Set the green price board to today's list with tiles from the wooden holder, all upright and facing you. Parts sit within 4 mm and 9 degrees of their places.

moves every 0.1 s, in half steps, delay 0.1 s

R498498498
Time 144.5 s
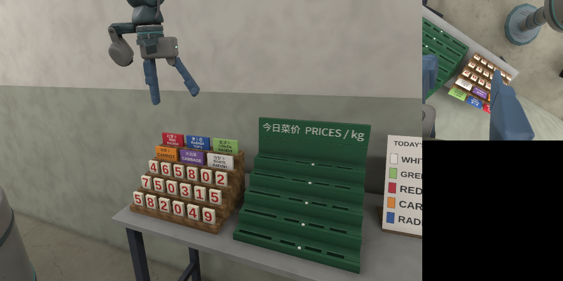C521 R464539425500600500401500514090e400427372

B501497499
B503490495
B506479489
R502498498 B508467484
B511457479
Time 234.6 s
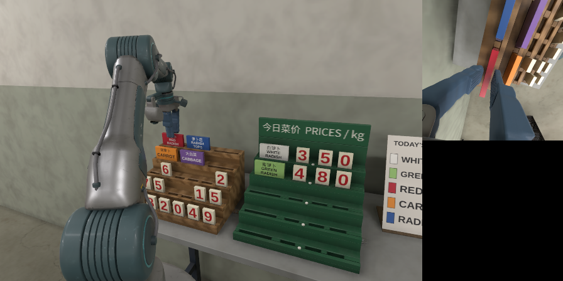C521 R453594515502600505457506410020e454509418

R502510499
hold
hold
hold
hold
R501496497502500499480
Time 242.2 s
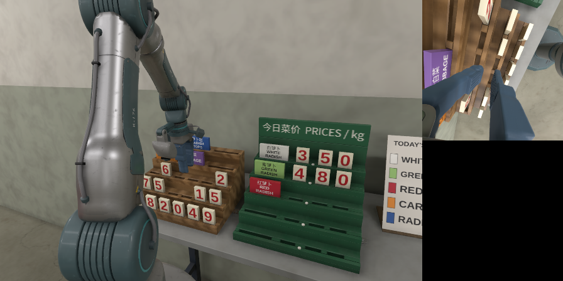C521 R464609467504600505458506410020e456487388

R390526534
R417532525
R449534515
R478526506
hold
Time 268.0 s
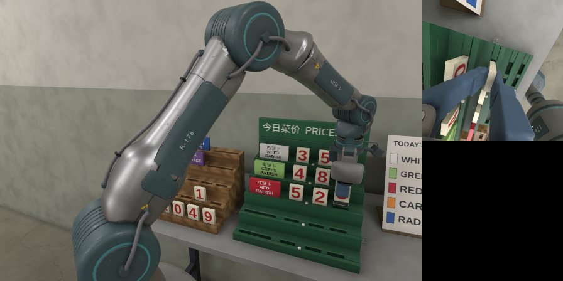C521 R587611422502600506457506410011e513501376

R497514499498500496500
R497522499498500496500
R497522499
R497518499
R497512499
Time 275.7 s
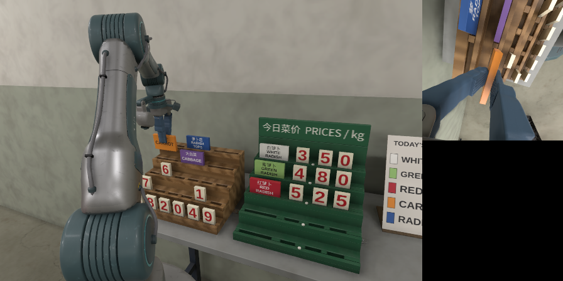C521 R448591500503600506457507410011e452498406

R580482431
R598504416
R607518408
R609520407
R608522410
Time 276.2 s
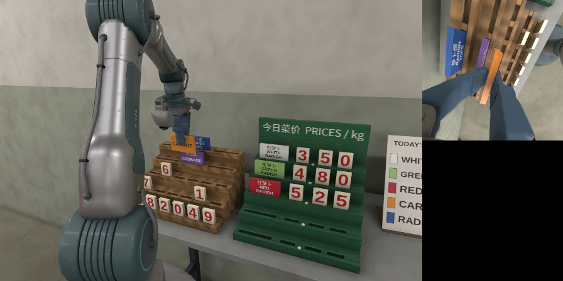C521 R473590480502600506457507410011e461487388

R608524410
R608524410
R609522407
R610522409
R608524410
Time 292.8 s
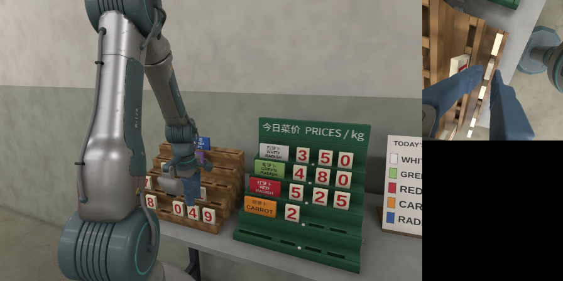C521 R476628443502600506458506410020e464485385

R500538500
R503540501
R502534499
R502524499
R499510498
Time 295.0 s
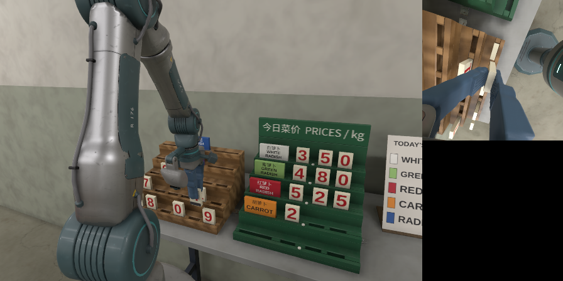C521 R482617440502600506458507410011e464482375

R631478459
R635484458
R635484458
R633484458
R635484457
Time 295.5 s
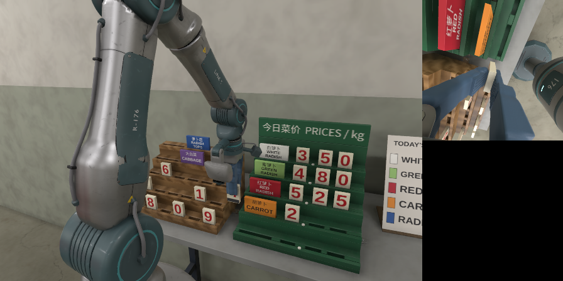C521 R513611431501600507458506410011e473481369

R635486458
R635486458
R634486460
R628492463
R618506465
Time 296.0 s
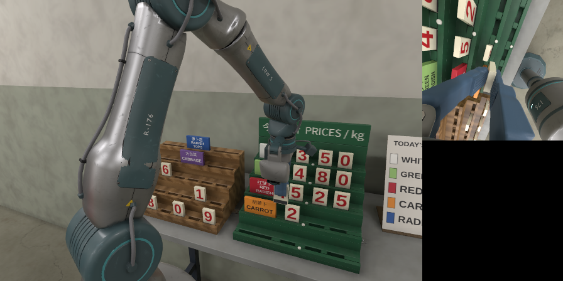C521 R547607421501600507458507410011e487485368

R596530473
R565554483
R534562493
R513554499
R501534502
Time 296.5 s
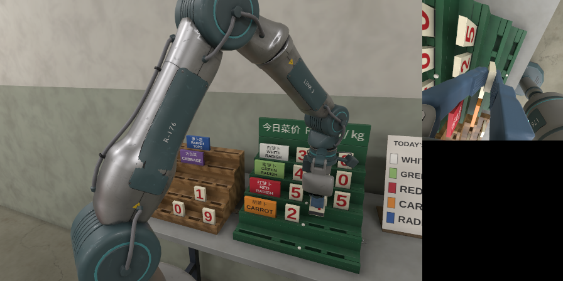C521 R568616415501600506458506410011e503492372

hold
R497502499
hold
hold
hold
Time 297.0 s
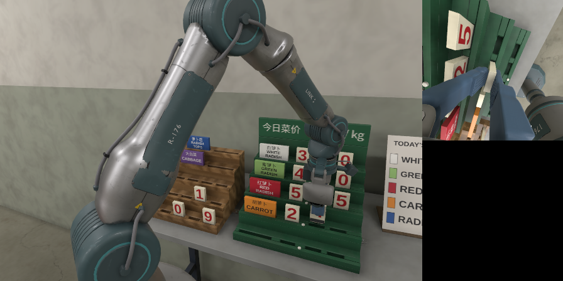C521 R568621415502600506458507410011e505494373

hold
R496496500
R494496501
hold
hold
hold
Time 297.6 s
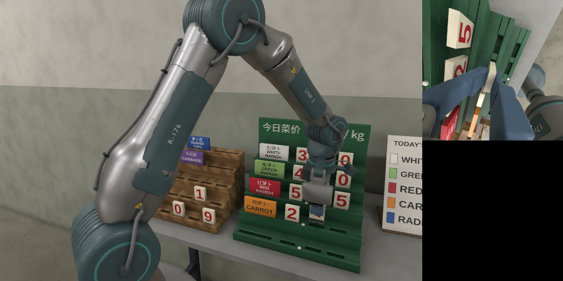C521 R568621416502600506458507410011e505494373

R499506498499500498500
R500516500
R498522501499500498500
R497522499
R497518499
R497514499
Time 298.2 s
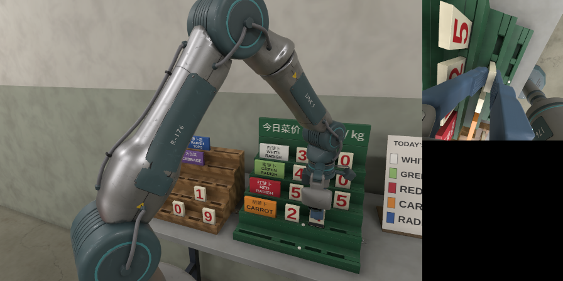C521 R568626416503600506458506410011e507496375

R497508499
hold
hold
hold
R497496499499500498510
R497496499499500498509
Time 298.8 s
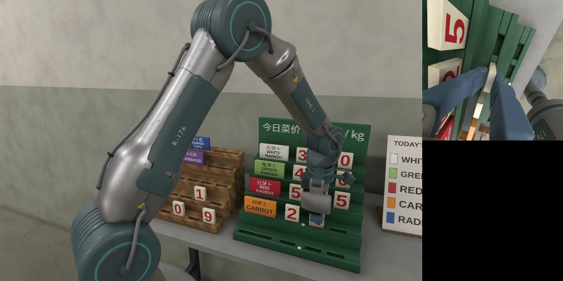C521 R568627416503600506458506410011e508497375

hold
hold
R497484499
R496460497
R488438499
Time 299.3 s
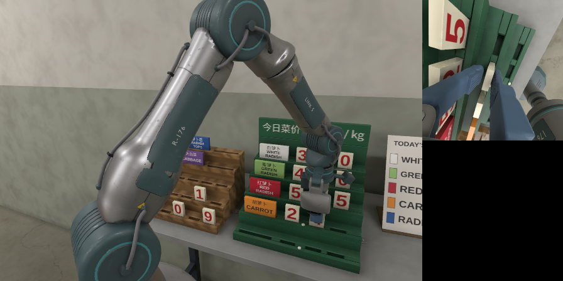C521 R568626416504600505458506410020e506495374

R474430501
R448442511
R416460524
R387482533501500502500
R372498538
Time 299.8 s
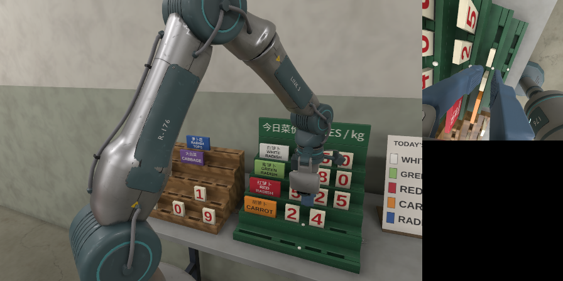C521 R556613419504600505458507410020e492487371

R368508539
R367512542
R369512541
R367510542
R367510540
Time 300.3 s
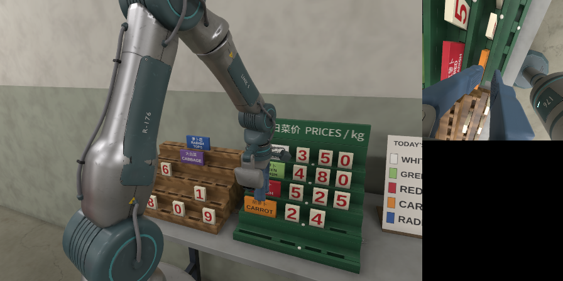C521 R527615428505600505458507410020e480484372

R367510540502500504500
R367512540
R367512542
R367512542
R367512542
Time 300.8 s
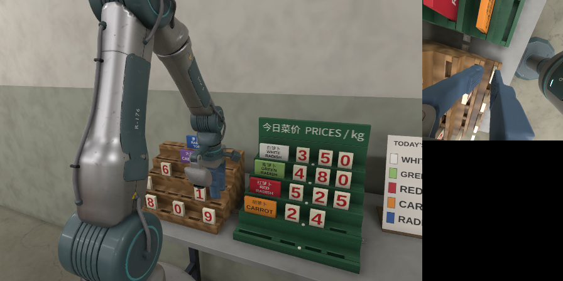C521 R494618438504600505457507410020e468482376

R375516539
R390524534
R418530528
R451534519
R479526508
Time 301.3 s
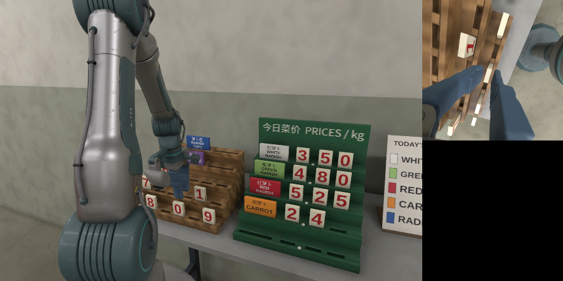C521 R464624448504600505457506410020e458486386

R495512503502500504500
hold
R501498497
hold
hold
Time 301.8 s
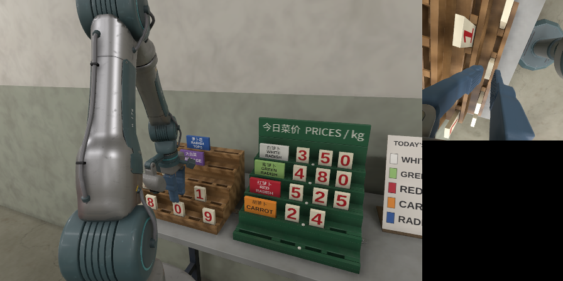C521 R462627449503600506457506410020e458486387

hold
hold
R504498498
hold
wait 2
R501512497
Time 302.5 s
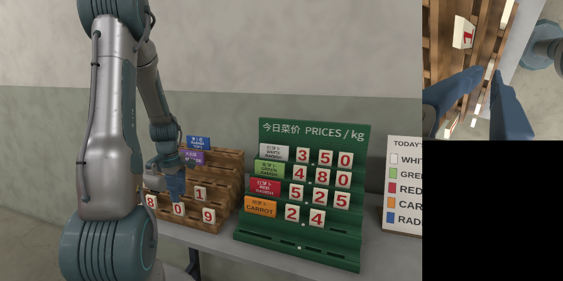C521 R463627449503600506457506410020e458486387

R501526497
R500540500
R501540502
R500534500
R502522499
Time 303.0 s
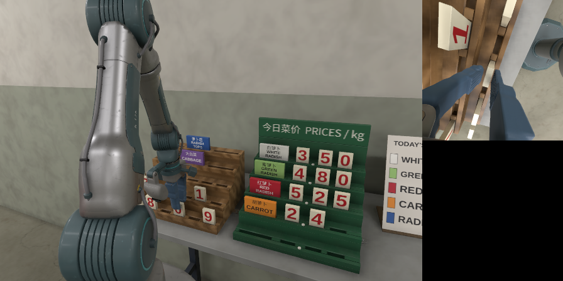C521 R463635449503600506457506410020e458490394

R501510497
hold
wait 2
R501496497500500500480
hold
hold
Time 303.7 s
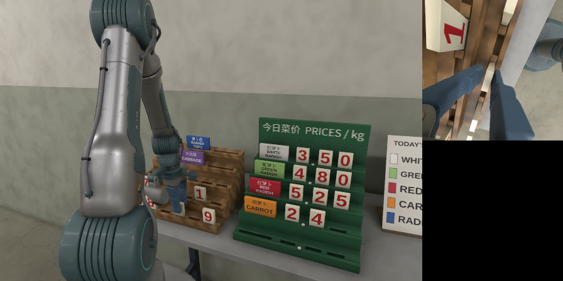C521 R463637449503600506457506410020e458491396

hold
hold
hold
R499484498
R498460496
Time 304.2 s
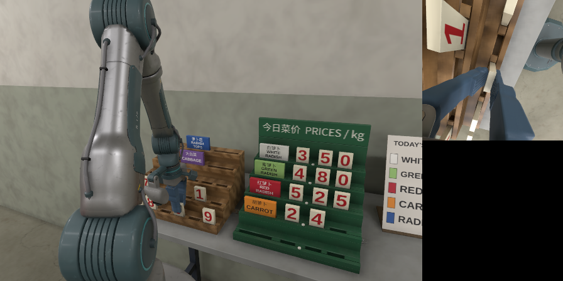C521 R463637449503600506457506410011e458491396

R501432493
R508410489
R531408481
R562422473
R596448464
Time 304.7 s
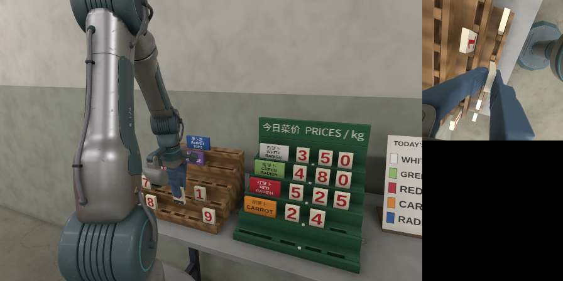C521 R466619447503600506457507410011e459484382

R617468458
R629480455
R633486453
R635488453
R635488453
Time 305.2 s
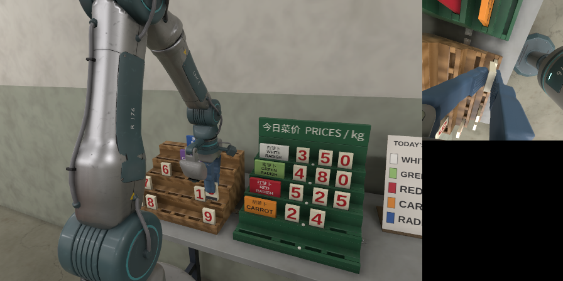C521 R496612437501600506457506410011e467481371

R633488454
R633486454
R633488453
R635488453
R633488453
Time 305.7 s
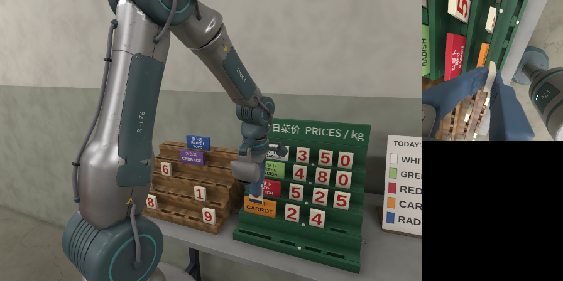C521 R533609425501600506457506410011e481483369

R633488454
R633488453
R633488453
R627496456
R618508460
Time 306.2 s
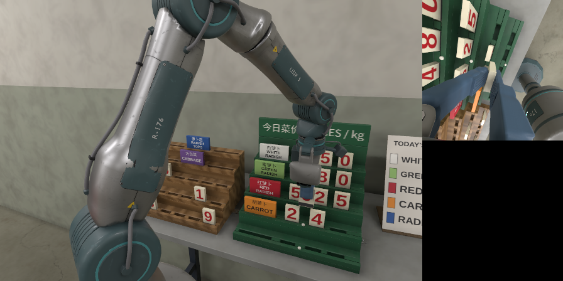C521 R566607413501600506457506410011e498489368

R597530470
R564554481
R534562493
R513554499
R503534501
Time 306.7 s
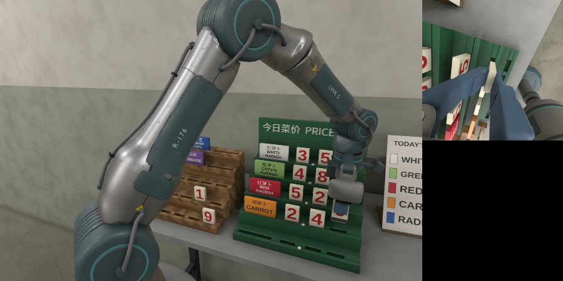C521 R581617409502600506457506410011e510496370

hold
R497502499
R497498499
hold
hold
hold
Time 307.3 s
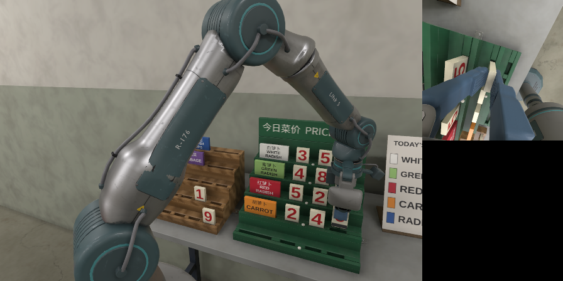C521 R581621409502600506457506410011e512498371

hold
R496496500
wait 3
R498506501499500498500
R498514501498500496500
R497522499
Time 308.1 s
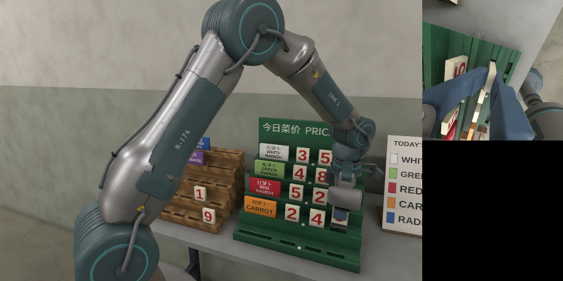C521 R581622410503600506457506410011e512498372

R497522499
R497520499
R497514499
R497506499
hold
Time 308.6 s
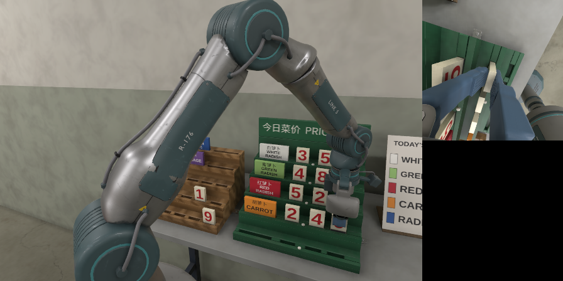C521 R581627410504600505457506410011e514500373

hold
R497498499500500500510
R497498499500500500509
hold
hold
R497492499
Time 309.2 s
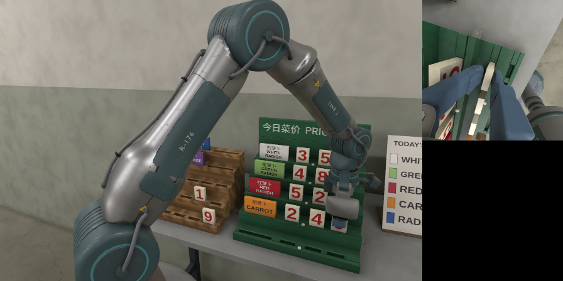C521 R581627410504600505457506410020e514500373

R496472497
R495446498
R483426506
R467420520
R442428545
